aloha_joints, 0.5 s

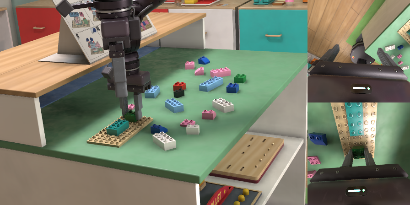R joints 84 10 -117 52 -64 13 62, 582 -117 26, 0 0 -100, 96 -27 0, 30. L joints 126 46 -128 98 -76 22 151, 491 283 247, 1 0 -100, 26 -97 1, 110. Torso joints 716. Base. Camera 241 1167 519, 20 -92 -33, -98 -18 -8
[2.192, 0.808, -2.230, 1.702, -1.335, 0.390, 2.631, 1.00, 1.472, 0.171, -2.044, 0.899, -1.123, 0.220, 1.077, 0.28, 0.716, 0.000, 0.000, 0.000]

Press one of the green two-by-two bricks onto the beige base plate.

[2.190, 0.804, -2.230, 1.695, -1.334, 0.393, 2.628, 1.00, 1.465, 0.169, -2.044, 0.892, -1.118, 0.218, 1.074, 0.37, 0.716, 0.000, 0.000, 0.001]
